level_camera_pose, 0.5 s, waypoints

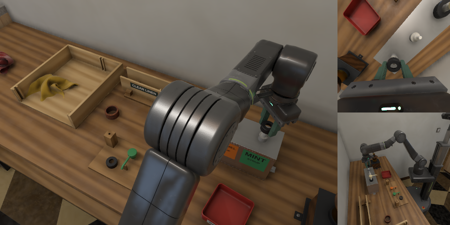R 279 608 465, 0 100 0, -33 0 94, 37. Camera 805, -1 76 65, 100 1 0
R570652366500600500467500594037

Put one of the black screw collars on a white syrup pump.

R570661366500600500468500595032
